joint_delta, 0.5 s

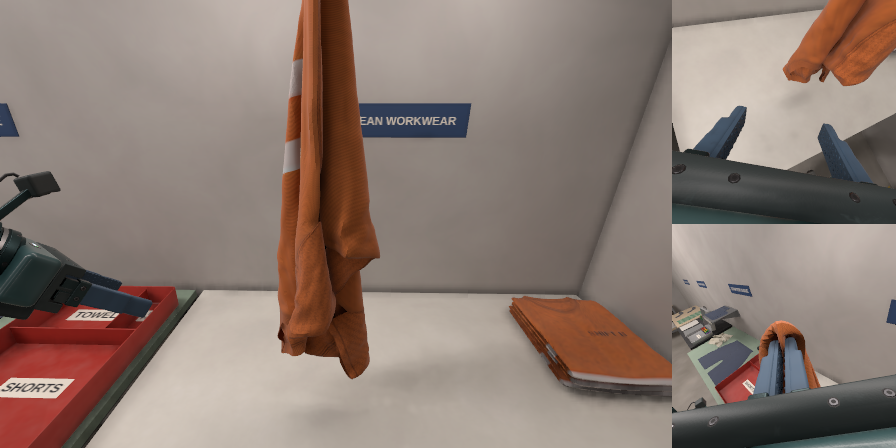R joints 139 14 -94 50 -49 45 -5, 565 29 1646, 64 75 -18, 76 -65 1, 5. L joints 126 88 -104 124 -77 64 7, 431 296 1237, 57 -41 -71, -53 -84 6, 81. Torso joints 500. Base. Head 3 22. Camera 122 5 1466, 93 5 -37, 5 -100 0

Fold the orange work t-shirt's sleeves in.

R501501499501499498502498 B500500500
